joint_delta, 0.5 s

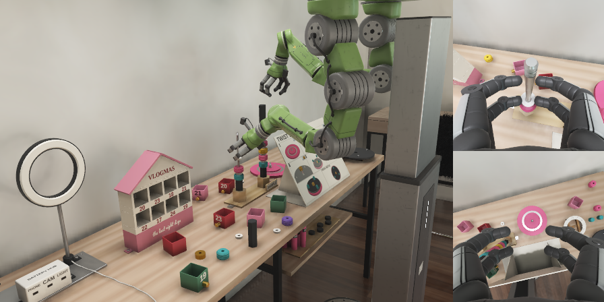R joints 3 -13 83 59 122 140 -136, 558 -240 392, 33 -7 -94, -23 -97 0, 52, tips 18 -34 133, 18 34 133, -18 33 133, -18 -34 133. L joints -27 -30 35 95 129 72 -69, 517 104 205, 75 12 -64, 16 -99 0, 18, tips 18 17 131, 18 -17 131, -18 -18 130, -18 18 131. Torso joints 827. Base. Camera -413 1283 674, 61 -74 -29, -78 -63 -4

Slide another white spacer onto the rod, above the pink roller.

Ri500500500m500500500r500500499 L497515459469494431563499i500500500m500509496r500492497
